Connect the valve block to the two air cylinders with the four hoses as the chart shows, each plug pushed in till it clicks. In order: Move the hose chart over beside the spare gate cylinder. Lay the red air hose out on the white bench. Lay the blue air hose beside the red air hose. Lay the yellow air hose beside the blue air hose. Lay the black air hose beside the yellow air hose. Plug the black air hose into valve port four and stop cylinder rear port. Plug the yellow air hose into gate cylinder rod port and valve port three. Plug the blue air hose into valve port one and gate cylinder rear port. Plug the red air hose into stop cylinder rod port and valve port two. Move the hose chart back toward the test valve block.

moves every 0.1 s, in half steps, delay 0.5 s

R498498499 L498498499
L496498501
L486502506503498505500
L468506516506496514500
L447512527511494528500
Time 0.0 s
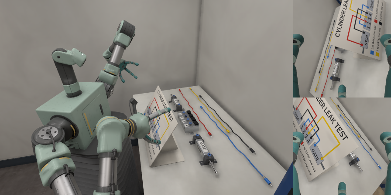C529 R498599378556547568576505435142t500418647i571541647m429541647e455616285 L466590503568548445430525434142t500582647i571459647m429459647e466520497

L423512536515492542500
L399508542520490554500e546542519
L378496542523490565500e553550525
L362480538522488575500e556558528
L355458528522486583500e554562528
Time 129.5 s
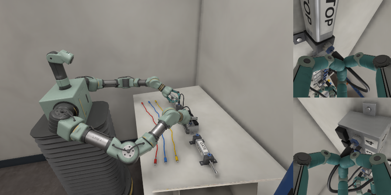C529 R555651447561555557423524559002t500489633i504502628m492507633e465634371 L548654506575557466560465573002t500511633i504498628m490494633e442630558

Rt500507496
hold
hold
R496496501505500495500
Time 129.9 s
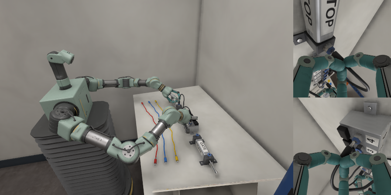C529 R555650446561556557423524559001t500489633i504502628m493508633e466633370 L549654506575557466560466572002t500511633i504498628m490494633e442630558

R493496505507500491500
R493496505507500489500
hold
hold
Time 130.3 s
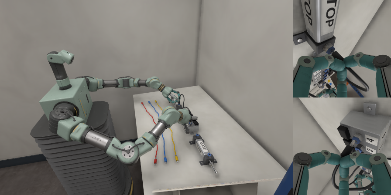C529 R555649446560556557423524559001t500489633i504502629m493508633e465633369 L549654506575557466560466572002t500511633i504498628m490494633e442630558

hold
hold
R496500498499500504500
R495504495497500508500
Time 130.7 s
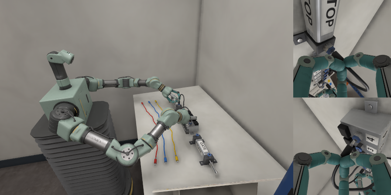C529 R554649446563551559424526559001t500489633i504502629m493508633e464635368 L548654506575557466560466572002t500511633i504498628m490494633e442630558

R496506498
R499506506
R502506512
R504504515
R503506508
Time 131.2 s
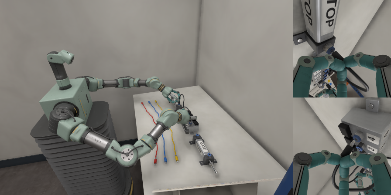C529 R554649446563551559424526559001t500489633i504502629m493508633e464636368 L548654506575557466560466572002t500511633i504498628m490494633e442630558

R502506500
R501510496
R501512494i496498498
R501514494t500508495i495498498m509490492
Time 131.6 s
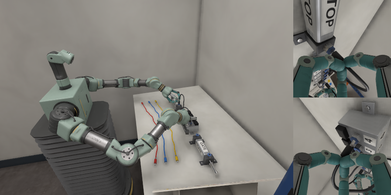C529 R554650447561553558423524559001t500489633i504502629m493508633e464635369 L548654506575557466560466572002t500511633i504498628m490494633e442630558

Rt500509494i494497497m510490491
Rm511490490
Ri494497496
Rm512490489
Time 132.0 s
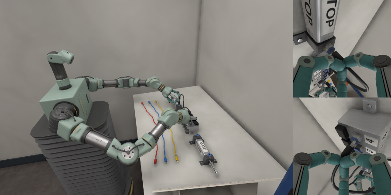C529 R555651448562553558423524559001t500489633i504502629m493508633e465635370 L548654506575557466560466573002t500511633i504498628m490494633e442630558

hold
hold
hold
hold
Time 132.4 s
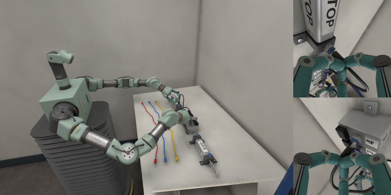C529 R555651447562553558423525559001t500489633i503502629m493508634e465636370 L548654506575557466560466573002t500511633i504498628m490494633e442630558

hold
hold
R498510498
R498504498
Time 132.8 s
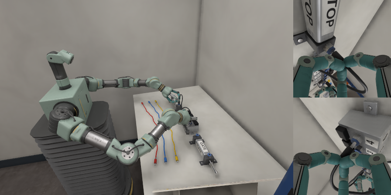C529 R555651447562553558423525559001t500489633i503502629m493508634e465636370 L548654506575557466560466573002t500511633i504498628m490494633e442630558

R498496498
R498488498
R496482498
R495480493
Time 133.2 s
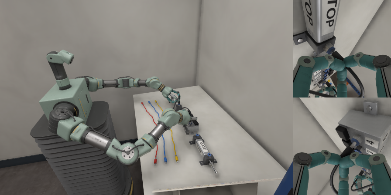C529 R555651447562553558423525559001t500489633i503502629m493508634e465636370 L548654506575557466560466573002t500511633i504498628m490494633e442630558

R493484489t500507495i497498498m508491492
R493490489m507491493
Rt500505497i499500500m504493495
hold
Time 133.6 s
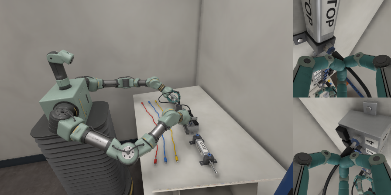C529 R555651447561553558423524559001t500489633i504502629m493508634e465635370 L548654506575557466560466572002t500511633i504498628m490494633e442630558

hold
hold
hold
hold
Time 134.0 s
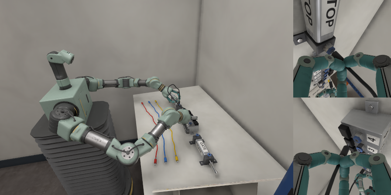C529 R555649446562553558423524559001t500489633i504502629m494508633e465634369 L548654506575557466560466572002t500511633i504498628m490494633e442630558

hold
hold
hold
R498496498493500507500
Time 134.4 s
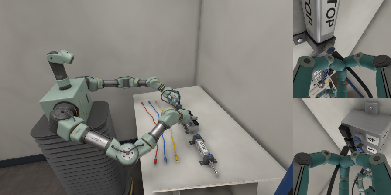C529 R555649445561553558423524559001t500489633i504502630m494508634e465634368 L548654506575557466560466572002t500511633i504498628m490494633e442630558

R496494498486500512500
R496492498480500518500
R496492498477500521500
R496492498477500521500
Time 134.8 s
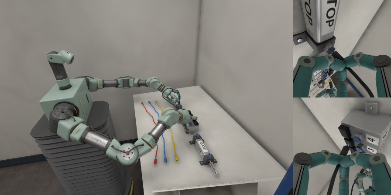C529 R555649445561553558423524559001t500489633i504502630m494508634e465634368 L548654506575557466560466572002t500511633i504498628m490494633e442630558

R496492498477500521500
R496492498477500521500
R496492498475500521500
R496492498475500521500
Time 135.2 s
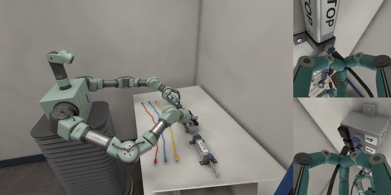C529 R555649445559559555422523558001t500489633i504502630m494508634e466630369 L548654506575557466560466572002t500511633i504498628m490494633e442630558

R496492498475500521500
R496492498477500519500
R495492495482500518500
hold
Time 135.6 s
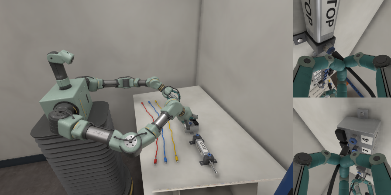C529 R554649445551572548419521555001t500489633i504502630m494508634e470622374 L548654506575557466560466572002t500511633i504498628m490494633e442630558

R495494495493500507500
hold
hold
hold
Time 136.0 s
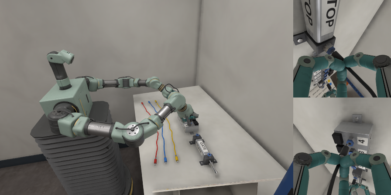C529 R554648444543582538417519552001t500489633i504502630m494508634e473613380 L548654506575557466560466573002t500511633i504498628m490494633e442630558

hold
R498496502500500498500
R499498504
R501502508
